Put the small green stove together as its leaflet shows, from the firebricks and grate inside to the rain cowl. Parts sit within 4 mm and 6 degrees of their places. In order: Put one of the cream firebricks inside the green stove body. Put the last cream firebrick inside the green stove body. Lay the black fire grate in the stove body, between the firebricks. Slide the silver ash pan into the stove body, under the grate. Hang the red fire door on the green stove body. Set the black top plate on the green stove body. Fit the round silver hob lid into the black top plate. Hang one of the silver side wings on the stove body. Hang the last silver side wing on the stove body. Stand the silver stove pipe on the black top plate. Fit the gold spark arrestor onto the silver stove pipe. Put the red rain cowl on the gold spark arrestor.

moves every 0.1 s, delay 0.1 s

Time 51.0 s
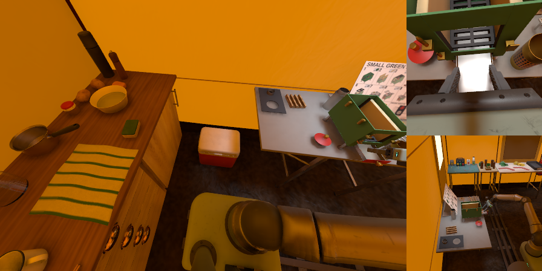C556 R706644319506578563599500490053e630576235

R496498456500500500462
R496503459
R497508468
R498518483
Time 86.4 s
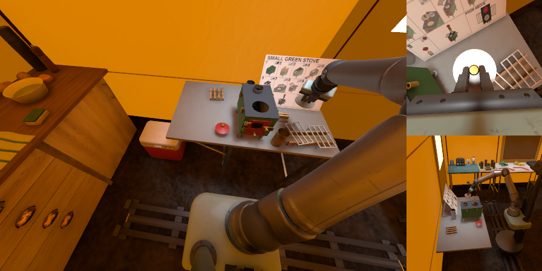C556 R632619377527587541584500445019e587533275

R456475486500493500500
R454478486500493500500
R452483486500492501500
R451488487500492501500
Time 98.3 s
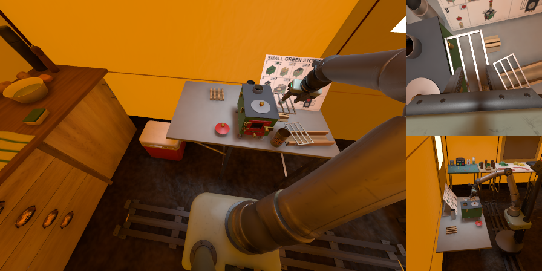C556 R610615373504592540596508472044e579529271

R525492486496529512500
R525497486496530511500
R525501487496530511500
R524505488497530511500
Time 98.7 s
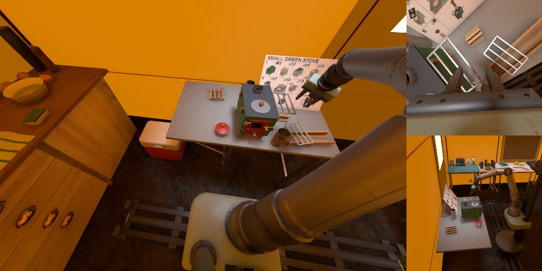C556 R621612367503594533570521432044e579529271

R522509488496530510500
R519512489496530509500
R518516491496530508500
R515518492496530508500
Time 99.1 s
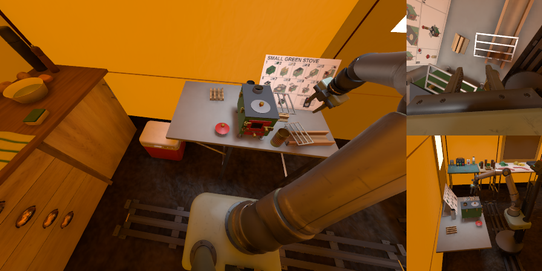C556 R630617362502597526528524407044e582531274

R513520494496531508500e509508510
R511521495496531507500e508508511
R508522496496531506500e506508513
R506522497496531505500
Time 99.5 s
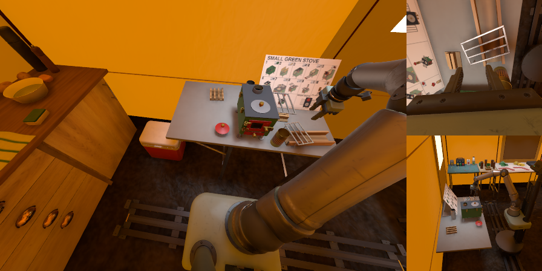C556 R636626359502598519479519404044e586534279

R505523497496531505500
R503523499495532505500
R502523499495532504500
R501523500496531503500
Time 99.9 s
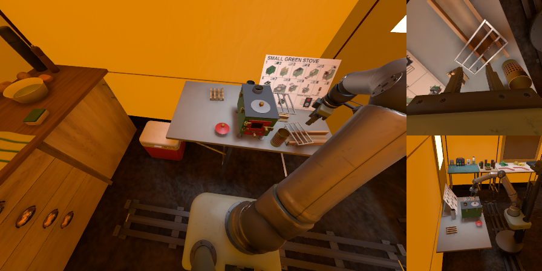C556 R638636358501599511435509425044e587538286

R500522500496531503500
R499522500495531502500
R499520500495530501500
R499516500497525501500
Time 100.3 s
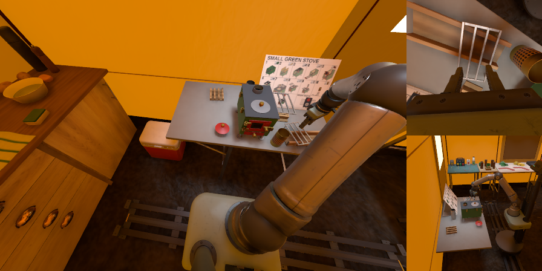C556 R638646358501600503407502463044e587543294

R499512500498518501500e501507508
R500507500498509500500e502504503
R500502500e501501501
hold
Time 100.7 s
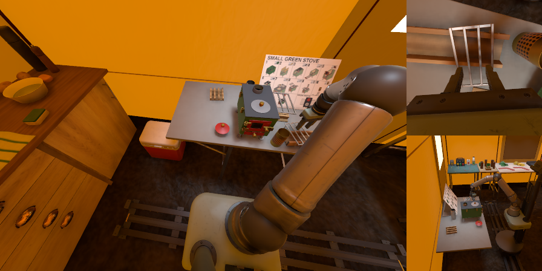C556 R638650358500600500401500485044e587546299

hold
R501510492
R503519484
R503522484500500501500
R501521489
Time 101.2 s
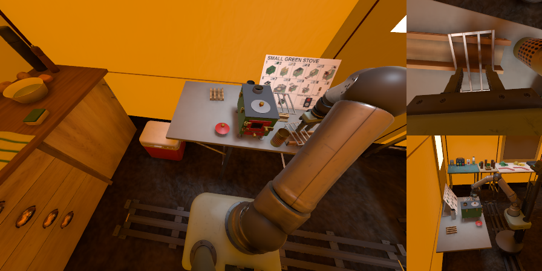C556 R638655355500600500401500484044e588546298

R501517495
R501511499
R500505500
hold
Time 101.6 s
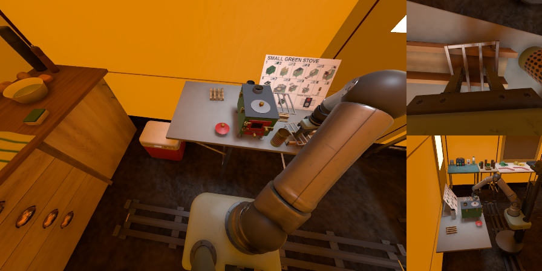C556 R639662352499600500401499484044e590548299

hold
R500500500500500500460
R500500500500500500460
R500501500500500500460
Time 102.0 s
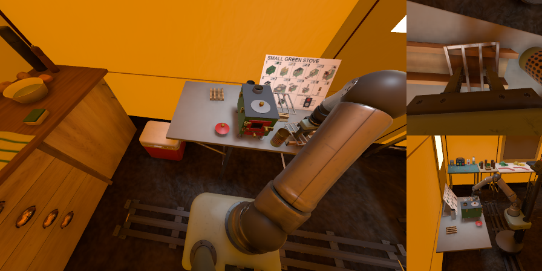C556 R638662352500600500401500484044e590548299

hold
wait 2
R500486500
R500470498500498500500
R499459491500490500500
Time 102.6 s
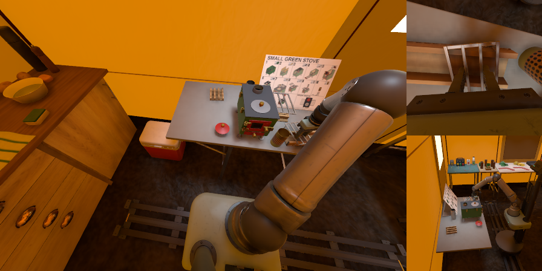C556 R638660351499600500401499484033e589547298

R498455483500482500500
R496454477500477500500
R493455475500474500500
R489455475500473501500
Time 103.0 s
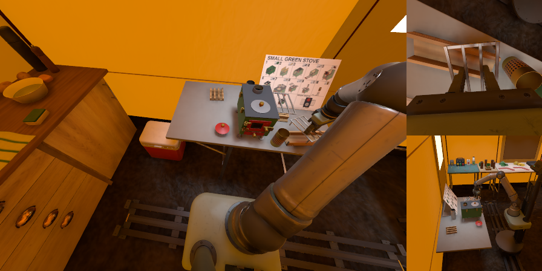C556 R637641345500600500408500461033e583537288

R485454477500472501500
R480455481500472500500
R476456485500472500500
R471457491500472501500
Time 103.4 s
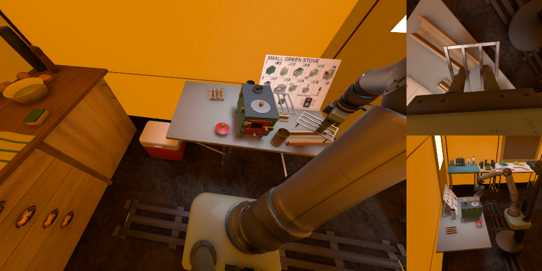C556 R631621335500600500433500426033e573527274

R466460496499473501500
R461465503499472500500
R458470510500472500500
R456476516500472501500
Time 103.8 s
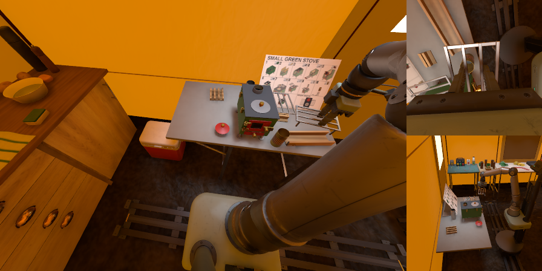C556 R616603333500600500471500404033e561522265

R455482520500472501500
R455488524500473501500
R455493527500473501500
R456499530500472500500
